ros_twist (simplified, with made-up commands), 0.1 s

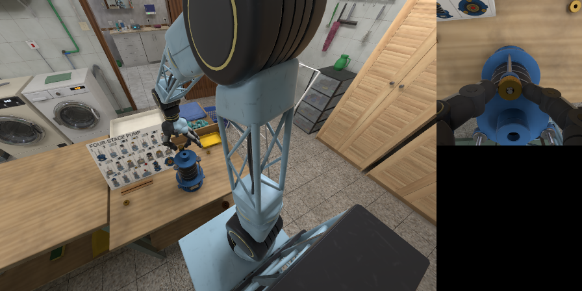R 553 66 1072, 0 -1 -100, -20 -98 1, 32, tips 0 -29 175, 30 100 174, 0 26 177, -30 100 174. Base. Camera 8 162 1631, 58 -35 -73, -51 -86 0

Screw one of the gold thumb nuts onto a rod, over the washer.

twist: {linear: {x: -0.003, y: 0.000, z: 0.009}, angular: {x: 0.02, y: 0.00, z: 1.60}}
gripper: {position: 0.034}
thumb: {thumb_x: 0.000, thumb_y: 0.000, thumb_z: 0.000}
index: {index_x: 0.000, index_y: 0.059, index_z: -0.045}
middle: {middle_x: 0.000, middle_y: 0.000, middle_z: 0.010}
ring: {ring_x: 0.000, ring_y: 0.059, ring_z: -0.045}
cmd_vel: {linear: {x: 0.000, y: 0.000}, angular: {z: 0.00}}
